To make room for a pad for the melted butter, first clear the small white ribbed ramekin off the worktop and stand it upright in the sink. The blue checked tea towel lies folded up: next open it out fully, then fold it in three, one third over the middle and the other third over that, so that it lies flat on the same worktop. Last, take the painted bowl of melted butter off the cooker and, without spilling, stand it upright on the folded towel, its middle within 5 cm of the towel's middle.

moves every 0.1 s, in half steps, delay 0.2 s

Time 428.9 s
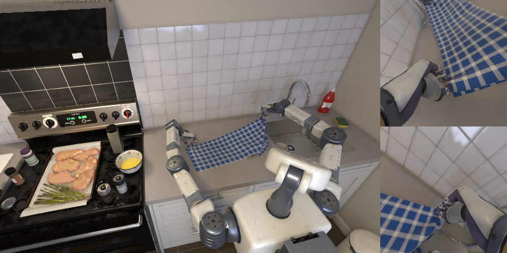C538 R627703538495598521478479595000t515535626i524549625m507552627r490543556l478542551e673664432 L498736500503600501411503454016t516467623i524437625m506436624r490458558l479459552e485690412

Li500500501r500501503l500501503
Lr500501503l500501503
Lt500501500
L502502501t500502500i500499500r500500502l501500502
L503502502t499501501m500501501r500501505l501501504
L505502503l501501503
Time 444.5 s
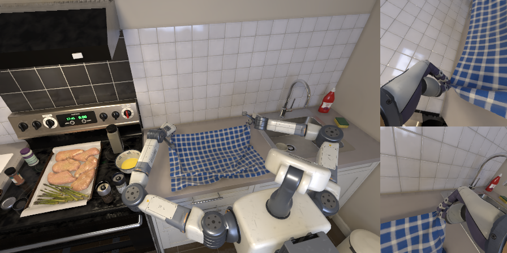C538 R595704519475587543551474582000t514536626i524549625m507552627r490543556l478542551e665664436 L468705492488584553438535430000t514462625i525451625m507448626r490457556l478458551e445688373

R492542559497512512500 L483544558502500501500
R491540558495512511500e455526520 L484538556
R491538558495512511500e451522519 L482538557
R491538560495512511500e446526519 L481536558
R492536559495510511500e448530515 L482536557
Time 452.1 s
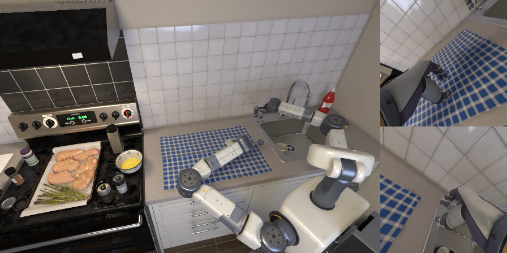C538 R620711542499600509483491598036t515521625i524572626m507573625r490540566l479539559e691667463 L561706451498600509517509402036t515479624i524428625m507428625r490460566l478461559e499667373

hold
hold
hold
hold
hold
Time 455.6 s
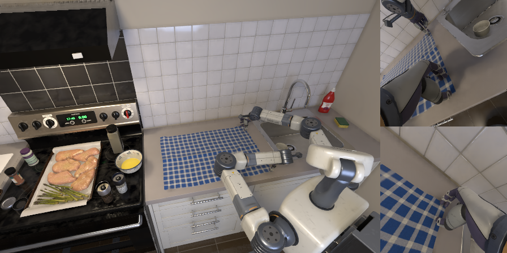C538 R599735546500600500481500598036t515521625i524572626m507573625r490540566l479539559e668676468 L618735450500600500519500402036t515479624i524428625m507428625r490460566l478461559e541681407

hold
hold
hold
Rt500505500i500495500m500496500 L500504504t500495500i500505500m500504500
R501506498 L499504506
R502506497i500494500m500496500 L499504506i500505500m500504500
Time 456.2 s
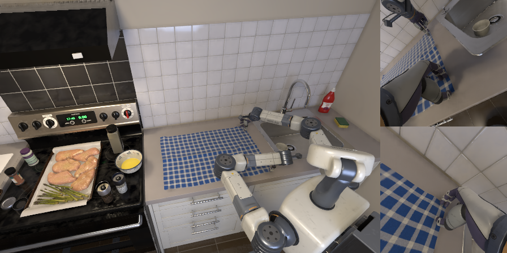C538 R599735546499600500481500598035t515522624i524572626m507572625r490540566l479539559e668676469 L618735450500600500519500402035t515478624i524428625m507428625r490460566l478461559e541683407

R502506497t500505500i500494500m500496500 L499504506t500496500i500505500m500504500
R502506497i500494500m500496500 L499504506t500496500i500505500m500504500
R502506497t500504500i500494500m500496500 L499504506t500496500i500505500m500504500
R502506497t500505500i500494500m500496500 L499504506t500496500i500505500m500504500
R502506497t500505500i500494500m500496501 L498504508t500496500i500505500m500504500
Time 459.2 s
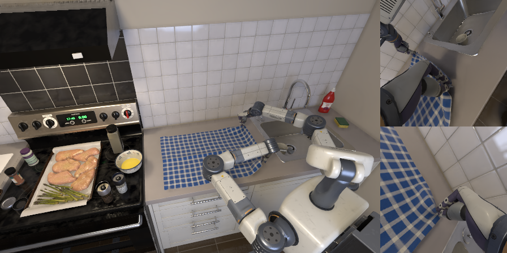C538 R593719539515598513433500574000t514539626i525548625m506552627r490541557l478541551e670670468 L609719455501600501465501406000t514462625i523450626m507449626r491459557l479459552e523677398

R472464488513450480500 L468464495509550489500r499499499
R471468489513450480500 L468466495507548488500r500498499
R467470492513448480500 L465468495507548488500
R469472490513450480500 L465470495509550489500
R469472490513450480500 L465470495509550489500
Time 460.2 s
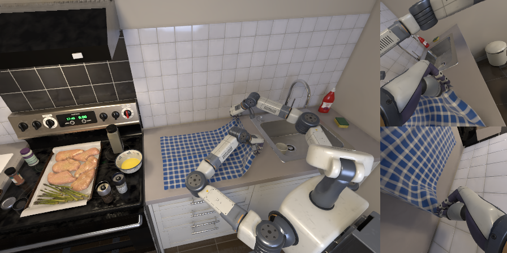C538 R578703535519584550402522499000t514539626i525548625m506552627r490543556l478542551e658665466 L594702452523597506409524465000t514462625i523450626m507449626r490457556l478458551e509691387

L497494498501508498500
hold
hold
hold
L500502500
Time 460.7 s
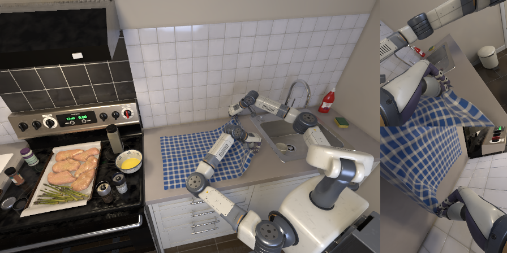C538 R577701535517583554404526490000t514539626i525548625m506552627r490543556l478542551e656665466 L592701452526596505407526474000t514462625i523450626m507449626r490457556l478458551e509692388

hold
B501501500
B503508500
B507521500
B512536500
B517548500
B520555500
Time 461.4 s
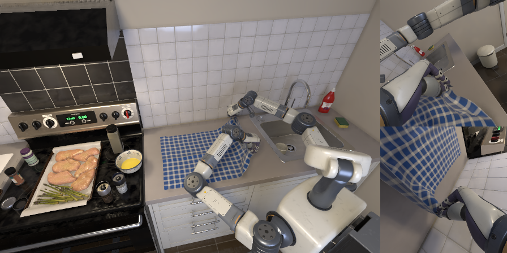C538 R570701534516583554404525491000t514539626i525548625m506552627r490543556l478542551e648665465 L586701450525597505407525474000t514462625i523450626m507449626r490457556l478458551e502692386

B520558500
B519557500
B518552499
B515542499
B511530500
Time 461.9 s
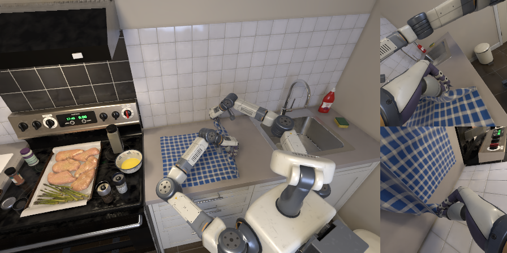C538 R539701527517583554404526491000t514539626i525548625m506552627r490543556l478542551e618665458 L554701444526596505407526474000t514462625i523450626m507449626r490457556l478458551e472692380

B506515500
hold
hold
hold
hold
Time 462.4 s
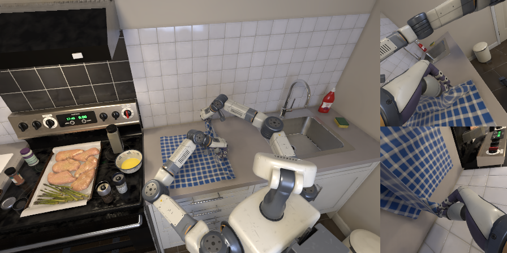C538 R531701526517583554404526491000t514539626i525548625m506552627r490543556l478542551e609665457 L546701443526597505407526474000t514462625i523450626m507449626r490457556l478458551e463692379

hold
hold
hold
hold
R483506497503500495500 L483506497501500494500
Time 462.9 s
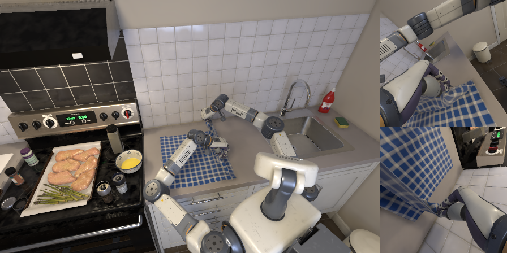C538 R531701526517583554404526491000t514539626i525548625m506552627r490543556l478542551e609665457 L546701443526597505407526474000t514462625i523450626m507449626r490457556l478458551e463692379

R464516494507498488500 L465516493504500486500
R442528488512496477500 L445528487505500477500
R431538486515496472500 L434536485505500473500
R431546486515496472500 L435544484503500472500
R440550491513496475500 L443550486504500474500
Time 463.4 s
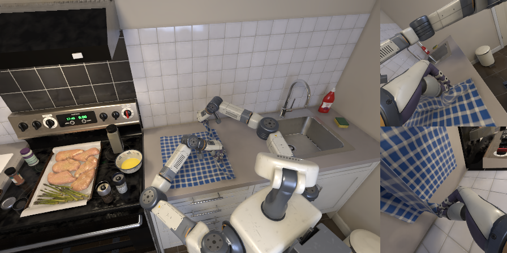C538 R521706524526576560408539491000t514539626i525548625m506552627r490543556l478542551e597666455 L537706441538592508411539475000t514462625i523450626m507449626r490457556l478458551e457703370

R452552494509498485500 L453552488502500485500
R462554498 L462554489e486530461
R469554500 L471554489
R475554499 L477554491
R479548499 L481548493
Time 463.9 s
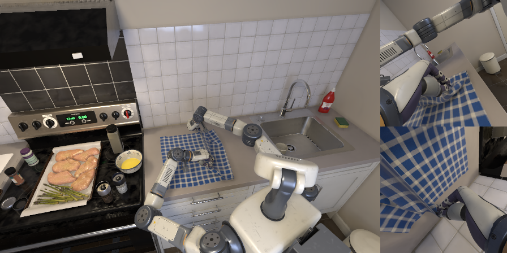C538 R509718523534568565414550493000t514539626i525548625m506552627r490543556l478542551e579673449 L526718438549587510417550476000t514462625i523450626m507449626r490457556l478458551e454715359

R486534501 L487536494
R492518502 L495520497
hold
R501500503
hold
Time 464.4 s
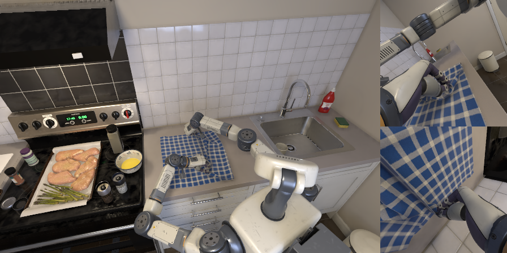C538 R506726522534568565414550493000t514539626i525548625m506552627r490543556l478542551e575678448 L523726437549587510417550475000t514462625i523450626m507449626r490457556l478458551e454719356

hold
R491506499504496500500 L489504498
R480512497509494501500 L480510495
R475516494511492502500 L472514492
R475514494511494502500e492498498 L475514492
R487508499506496501500e494498499 L484508495
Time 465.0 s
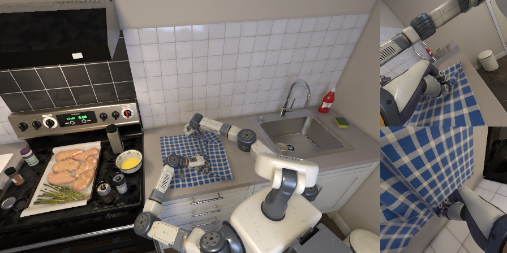C538 R503728522532566568414550493000t514539626i525548625m506552627r490543556l478542551e574679447 L521728436549587510417550475000t515462625i523450626m507449626r490457556l478458551e453720354

hold
hold
hold
hold
Rt502515495i497496498m500493496 Lt501488496i499505498m499504498
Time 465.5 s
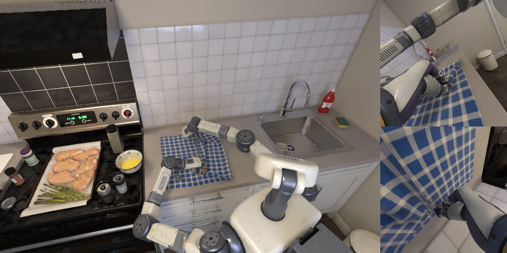C538 R501729521530564571413549492000t514539626i525548625m506552627r490543556l478542551e574679447 L518729436549587510417550475000t515462625i523450626m507449626r490457556l478458551e453720353

Rt501503498i500506501m500503498r500500503l500499501 L501500498t501498498i501495500m500495499r500500503l500501501
Rt501488499i500517501m500515498r500498507l501499504 Lt501511499i501484501m500483500r500503505l501502505
Rt501482499i501521501m500519499r500498506l501498505 Lt501516499i501479501m500479500r500502509l501502508
Rt500481499i499519500m500517500l500499504 Lt500517500i500480499m500483500r500502507
Rt500489499i498510499m500509500r500500502 Lt500509500i499489498m500492500l500501504
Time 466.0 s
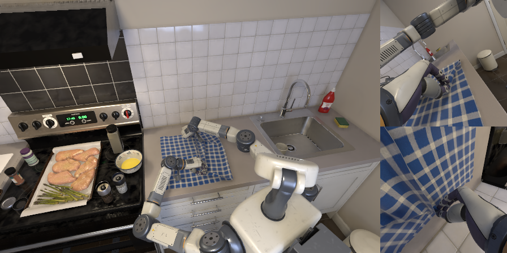C538 R501729521530564571413549492017t515531625i525562626m506564625r490541562l479541554e574679447 L518729435549587510417550476018t515470624i524439627m507435625r490459561l479460556e453720353

Rt500496499r500500502l500500502 Lm500498500r500500502
Rr500500502 Li500499500
Rr500500502
Rl500500502
R494494499r500499501 L496494500
R485478498r500499501 L485480498
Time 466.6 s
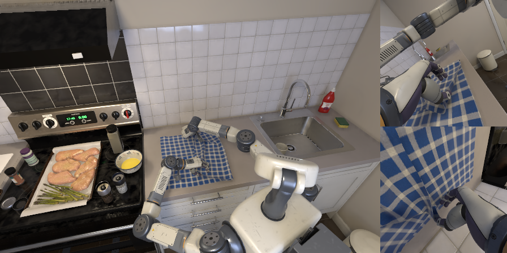C538 R501729521530564571413549492037t515521624i523572625m506573625r490541565l478540558e574679447 L518729435549587509417550475036t515479624i524428626m507427625r490460566l479461560e453720353

R475464492l501499501 L474464496
R473454483 L471454494
R480450471 L474448493e485470498
R492442455 L479442496e487466502
R504444444498504503500e548454525 L477444500499492502500
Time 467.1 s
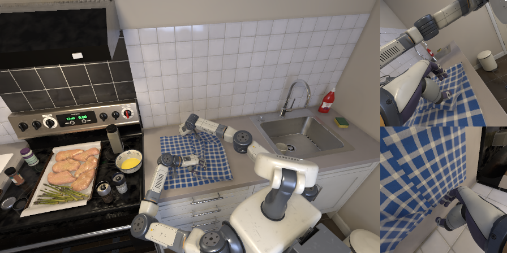C538 R496721518530564571413549492037t515521624i523572625m506573625r490540566l479539560e569676443 L512720434549587510417550475036t515479624i524428626m507427625r490460566l479461560e450716352

R513454445494512510500 L469454500493478503500
R520468449487520518500 L458468500490464505500
R524478454482526522500 L447478503489452507500
R527484456480530525500 L441486504488448509500
R529488457481530528500 L440486503488446509500
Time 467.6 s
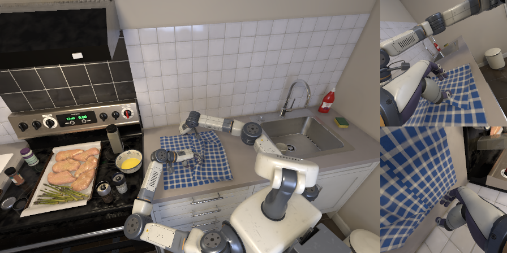C538 R499710505531572563408539500037t515521624i523572625m506573625r490540566l479539560e582666450 L503710435543589515423545454036t515479624i524428626m506427625r490460566l479461560e445708346

R529488457481530528500 L439486505486444508500e475456449
R529488457481530528500 L440486506486444508500e479454454
R529488457479530527500 L440486506488444509500
R529488457479532527500 L439486505487444511500
R532490456479532527500e558492509 L439488505485444509500
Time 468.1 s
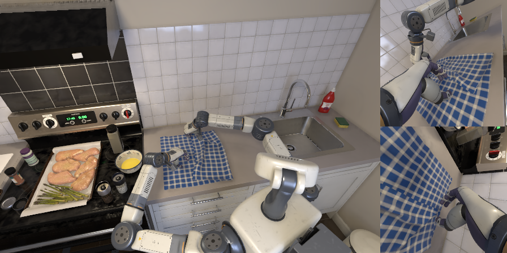C538 R506708493525587542404518519037t515521624i523572625m506573625r490540566l479539560e598663454 L487707436527594521451532419036t515479624i524428626m506427625r490460566l479461560e439698334

R532490456481530528500e559490508 L439486507485444509500
R532490456481530528500 L439486507485444509500
R530490455479530527500 L439486507485444509500
R531490458480530525500 L439488507486444508500
R531490458480530525500 L441488508488444509500
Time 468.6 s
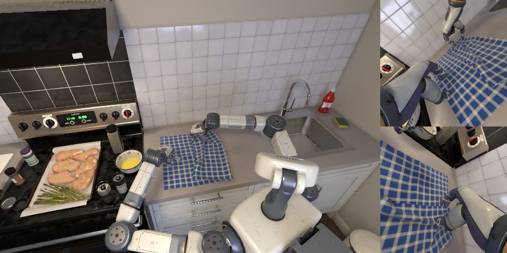C538 R513706480510597521410500543037t515521624i523572625m506573625r490540566l479539560e613662457 L470704437510598517494518402036t515479624i524428626m506427625r490460566l479461560e438689332

R529490459483528525500 L444488508488448509500
R525492464485524521500 L454490507488456509500
R517494475488516516500 L467492504491470506500
R507498488493508507500 L483496501495484504500
L495500501
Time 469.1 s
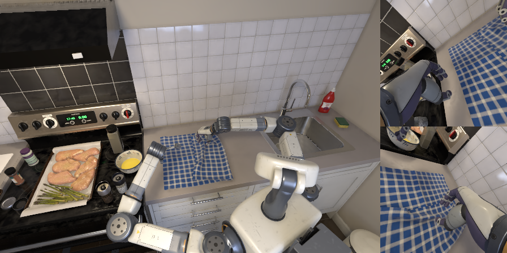C538 R519703471494600507422491562037t515521624i523572625m506573625r490540566l479539560e625664457 L457701439498600509533509406036t515479624i524428626m506427625r490460566l479461560e439683338

L500502500500500500500
hold
R501500498
B500501494
B501504483
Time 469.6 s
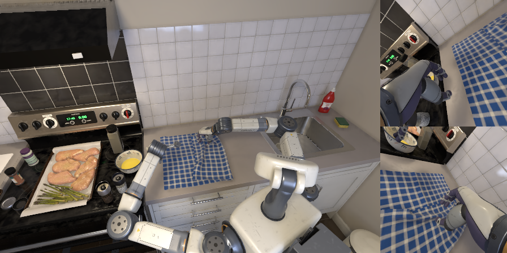C538 R520703470493600506423491563037t515521624i523572625m506573625r490540566l479539560e625664457 L457701439497600508535509407036t515479624i524428626m506427625r490460566l479461560e439683338

B502507470
B503511457
B504514446
B505517436
B504519429
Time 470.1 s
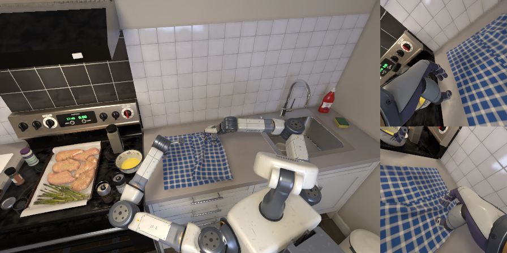C538 R533703475494600507431491572037t515521624i523572625m506573625r490540566l479539560e636664449 L466701452498600508524509403036t515479624i524428626m506427625r490460566l479461560e437683354

B503520423
B503521421
B501521421
B500521423
B499519428
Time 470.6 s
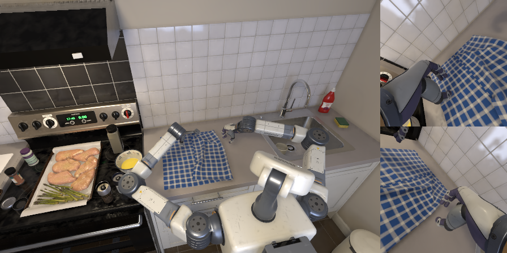C538 R563703479496600508453491588037t515521624i523572625m506573625r490540566l479539560e656664426 L493701474500600508496508400036t515479624i524428626m506427625r490460566l479461560e438683388

B498517435
B497515444
B497512455
B498508467
B499505480
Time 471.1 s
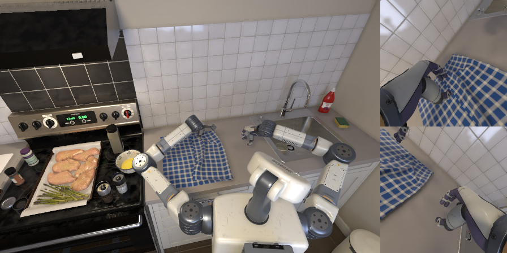C538 R588703473497600509474491596037t515521624i523572625m506573625r490540566l479539560e667664401 L519701485502600508474509404036t515479624i524428626m506427625r490460566l479461560e446683413

hold
hold
hold
hold
hold
